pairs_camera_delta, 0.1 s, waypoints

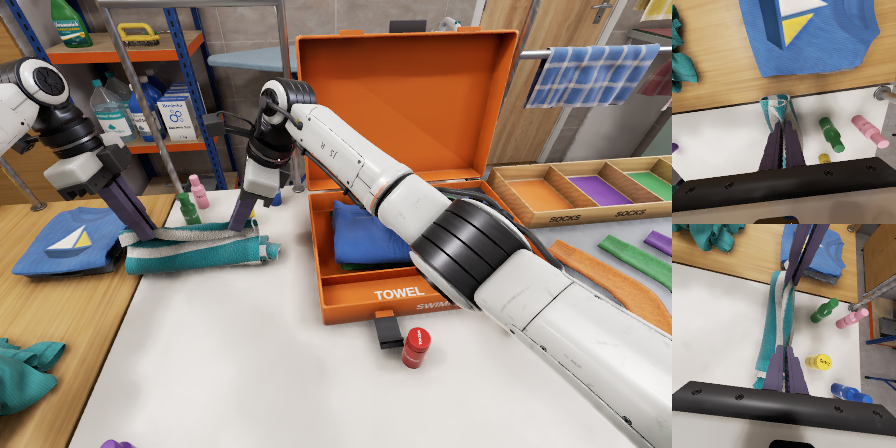R -188 -3 582, -47 63 62, -12 -74 66, 5. L -348 13 566, 22 76 62, -10 -61 79, 6. Base. Head -5 42. Camera 1268, 0 -74 -67

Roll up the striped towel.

R: position x=+0 y=+1 z=+13 rotation rx=+1.0 ry=+0.0 rz=+0.0 grip=-5 | L: position x=-1 y=+2 z=+13 rotation rx=+0.4 ry=+0.0 rz=-0.2 grip=-1 | base forward=+0 left=+0 turn_left=+0.0 | head pan=+0.5 tilt=-0.4
